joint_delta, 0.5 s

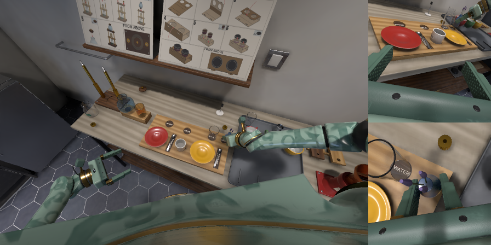R joints 48 57 -102 99 12 -43 -79, 404 -305 71, 57 8 -82, 13 -99 0, 32. L joints -8 31 -11 77 143 -72 93, 344 216 119, 41 -89 -19, -89 -43 12, 110. Torso joints 548. Base. Camera 89 -13 725, 56 -10 -82, -17 -98 0

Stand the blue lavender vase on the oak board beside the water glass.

R481460506444480517511492 L500500500499500499500500 B500500500
